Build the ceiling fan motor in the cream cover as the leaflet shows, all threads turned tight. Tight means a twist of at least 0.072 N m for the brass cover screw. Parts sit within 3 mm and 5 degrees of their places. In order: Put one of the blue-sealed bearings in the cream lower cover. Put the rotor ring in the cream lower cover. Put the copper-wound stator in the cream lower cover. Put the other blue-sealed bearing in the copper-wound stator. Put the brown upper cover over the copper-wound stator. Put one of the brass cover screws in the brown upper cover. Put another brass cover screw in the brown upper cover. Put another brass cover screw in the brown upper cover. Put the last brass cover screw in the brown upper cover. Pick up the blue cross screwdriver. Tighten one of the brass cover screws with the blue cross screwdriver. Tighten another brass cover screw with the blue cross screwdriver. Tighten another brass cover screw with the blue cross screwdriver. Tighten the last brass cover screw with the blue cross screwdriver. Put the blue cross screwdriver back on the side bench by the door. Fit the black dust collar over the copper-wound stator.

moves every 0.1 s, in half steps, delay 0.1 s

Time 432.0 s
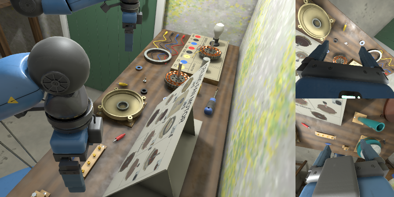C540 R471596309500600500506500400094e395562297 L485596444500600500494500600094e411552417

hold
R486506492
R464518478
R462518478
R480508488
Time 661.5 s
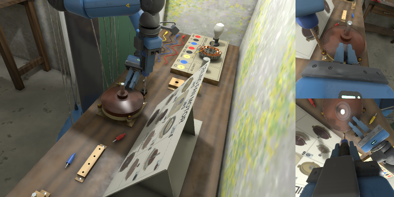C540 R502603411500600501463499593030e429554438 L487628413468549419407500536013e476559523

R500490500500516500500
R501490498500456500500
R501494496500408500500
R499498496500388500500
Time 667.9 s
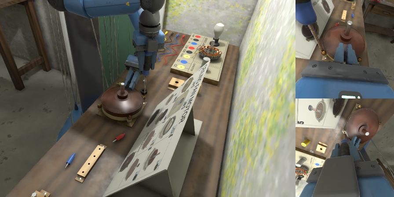C540 R503601410500600500409500460030e429554438 L487628413468549419407500536013e476558523

R502500501500384500500
R503498499500382500500
R501498498500384500500
R500500500500384500500
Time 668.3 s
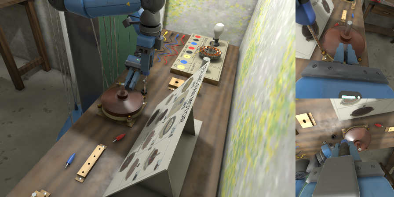C540 R503601411500600500474500403030e429554438 L487628413468549419407500536013e476558523

R502500501500384500500
R502500501500384500500
R500500500500382500500
R499500502500382500500
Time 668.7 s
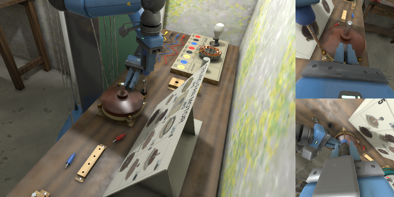C540 R503601411500600501558501419030e429553438 L487628413468549419407500536013e476558523

R499500502498384499500
R500500500498384499500
R498500499500392500500
R500500500502432501500
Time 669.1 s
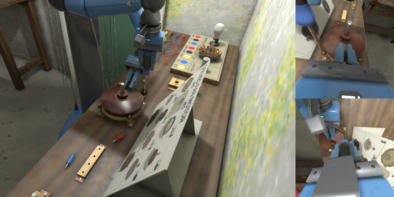C540 R503601411500600500600500494030e429554439 L487628413468549419407500536013e476558523

hold
R501498498500496500500
hold
hold
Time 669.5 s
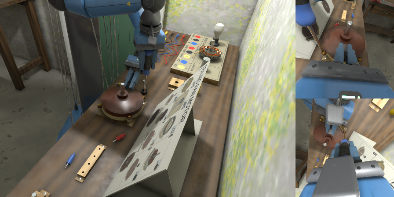C540 R503601411500600500597500524030e429554439 L487628413468549419407500536013e476558523

R500508500
R501516498500508500500
R501512498500550500500
R501504498500594500500
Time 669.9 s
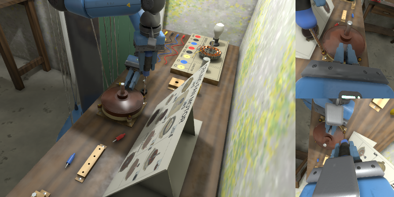C540 R503603411500600500598500522030e429554439 L487628413468549419407500536013e476558523

R501506498500614500500
R501506496500616500500
R501506496500618500500
R501506498500618500500
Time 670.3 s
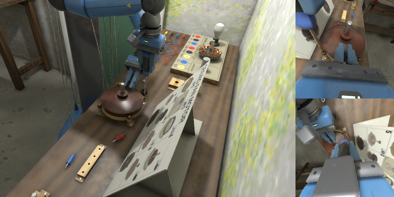C540 R503603411499600501585501447030e429553438 L487628413468549419407500536013e476558523

R499506497500618500500
R499504497500618500500
R499506497500618500500
R499506497500618500500
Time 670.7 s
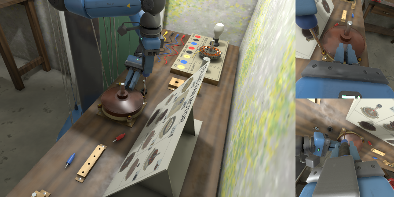C540 R503603411500600501512501401030e429553438 L487628413468549419407500536013e476559523

R499506497500618500500
R499506497500618500500
R499506497500618500500
R498506499500618500500
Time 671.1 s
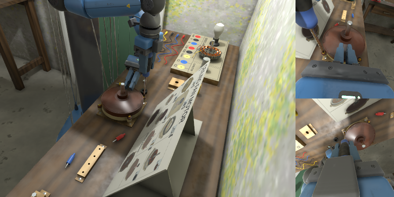C540 R503603410499600501431500428030e429553438 L487628413468549419407500536013e476559523

R498506499498618499500
R498506499498618499500
R498506499500618500500
R500506500500618500500
